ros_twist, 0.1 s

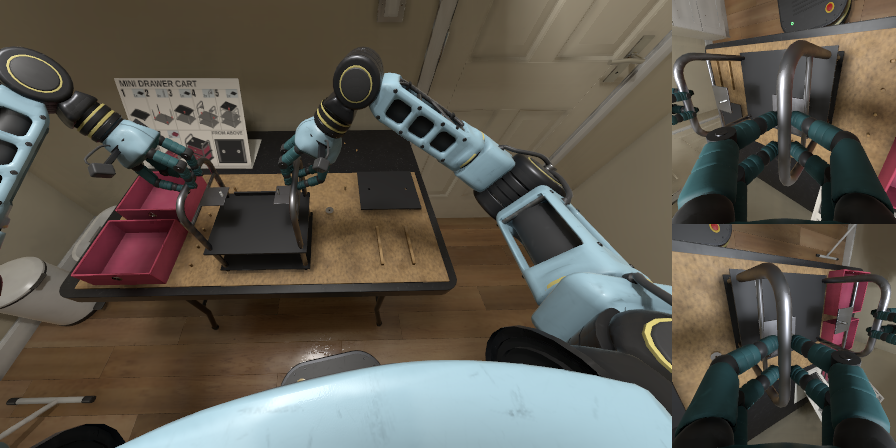R 491 1 272, 10 53 -84, 14 83 53, 7, tips 19 -11 131, 19 12 131, -19 12 131, -19 -11 131. L 526 221 269, -8 -52 -85, 15 84 -53, 7, tips 19 12 130, 19 -11 130, -19 -11 131, -19 12 130. Base. Camera 126 -13 602, 56 -11 -82, -19 -98 0

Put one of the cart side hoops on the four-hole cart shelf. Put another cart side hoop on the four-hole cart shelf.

right_twist: {linear: {x: 0.000, y: 0.001, z: -0.022}, angular: {x: 0.00, y: 0.00, z: 0.00}}
right_gripper: {position: 0.000}
right_thumb: {thumb_x: 0.000, thumb_y: 0.000, thumb_z: 0.000}
right_index: {index_x: 0.000, index_y: 0.000, index_z: 0.000}
right_middle: {middle_x: 0.000, middle_y: 0.000, middle_z: 0.000}
right_ring: {ring_x: 0.000, ring_y: 0.000, ring_z: 0.000}
left_twist: {linear: {x: 0.003, y: -0.001, z: -0.023}, angular: {x: 0.00, y: 0.00, z: 0.00}}
left_gripper: {position: 0.000}
left_thumb: {thumb_x: 0.000, thumb_y: 0.000, thumb_z: 0.000}
left_index: {index_x: 0.000, index_y: 0.000, index_z: 0.000}
left_middle: {middle_x: 0.000, middle_y: 0.000, middle_z: 0.000}
left_ring: {ring_x: 0.000, ring_y: 0.000, ring_z: 0.000}
cmd_vel: {linear: {x: 0.000, y: 0.000}, angular: {z: 0.00}}
